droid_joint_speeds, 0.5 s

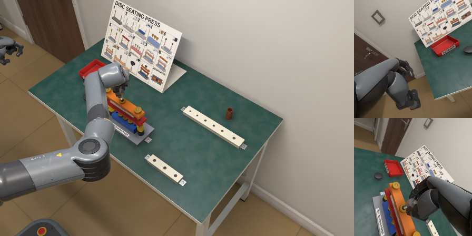R joints 73 46 -77 88 71 -44 22, 674 -28 229, 0 0 -100, 74 67 0, 20, tips 17 28 123, 25 64 125, 6 65 124, -14 43 56. L joints -20 72 6 119 45 -57 43, 491 469 205, 1 -1 -100, -97 -26 0, 19, tips 17 -22 108, 26 -70 109, 6 -44 75, -13 -40 67. Torso joints 729. Base. Camera 169 -817 1222, 45 42 -79, 69 -72 0

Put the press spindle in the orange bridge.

[-0.02, -0.03, -0.02, -0.02, -0.06, 0.02, 0.02, 0.95, 0.002, 0.000, -0.002, 0.000, 0.000, 0.000, 0.000, -0.002, -0.002, 0.000, 0.000, 0.000, 0.00, 0.00, 0.00, 0.00, 0.00, 0.00, 0.00, 0.80, 0.000, 0.000, 0.000, 0.000, 0.000, 0.000, 0.000, 0.000, 0.000, 0.000, 0.000, 0.000, 0.000, 0.000, 0.000, 0.000]
